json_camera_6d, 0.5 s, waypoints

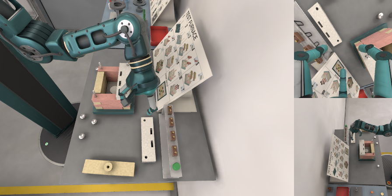R -19 8 511, -7 53 85, -53 -74 41, 88, tips 0 -52 152, 46 26 153, -45 26 153. Base. Camera 605, 5 -53 -85
{"arm": {"position": [-0.019, 0.008, 0.511], "rotation": [-0.847, 0.415, -0.333, -0.527, -0.742, 0.415], "gripper": 0.088, "thumb": [0.000, -0.052, 0.152], "index": [0.046, 0.026, 0.153], "middle": [-0.045, 0.026, 0.153]}, "base": [0.000, 0.000, 0.000]}

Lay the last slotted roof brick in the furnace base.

{"arm": {"position": [0.019, 0.115, 0.519], "rotation": [-0.842, 0.428, -0.329, -0.537, -0.730, 0.424], "gripper": 0.089, "thumb": [0.000, -0.052, 0.152], "index": [0.046, 0.026, 0.153], "middle": [-0.045, 0.027, 0.153]}, "base": [0.000, 0.000, 0.000]}
